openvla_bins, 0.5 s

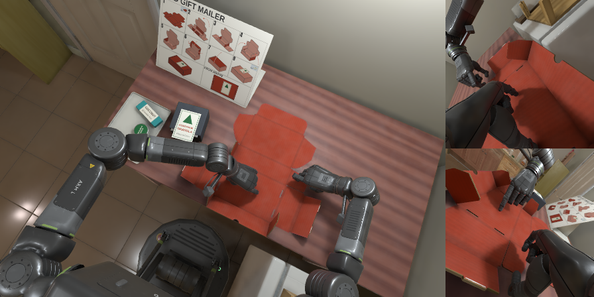R 293 128 970, -15 20 97, -87 -50 -4, 26, tips 16 18 107, 16 76 108, 6 43 74, -10 40 66, -22 39 60. L 73 134 970, 2 25 97, -90 -42 13, 70, tips 15 12 123, 15 -103 124, 6 -43 74, -10 -40 66, -21 -39 60. Base. Camera 1870, 1 -29 -96

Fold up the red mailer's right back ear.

126 131 139 124 133 126 69 128 128 128 128 128 128 128 128 128 128 128 128 128 128 128 128 128 128 128 128 128 145 128 128 128 128 128 128 128 128 128 128 128 128 128 128 128 128 128 128
